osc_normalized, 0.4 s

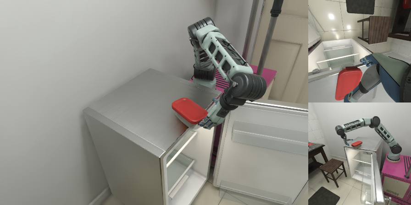R 802 232 964, -47 -72 -51, 66 10 -75, 81, tips 13 -13 101, 18 92 103, 3 92 104, -10 93 100, -24 91 83. Camera 1404 487 1504, -59 -54 -60, -63 77 -7

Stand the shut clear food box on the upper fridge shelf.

[0.017, 0.055, -0.137, -0.141, 0.380, 0.229, -0.99, 0.000, 0.000, 0.000, 0.000, 0.000, 0.000, 0.000, 0.000, 0.000, 0.000, 0.000, 0.000, 0.000, 0.000, 0.000]
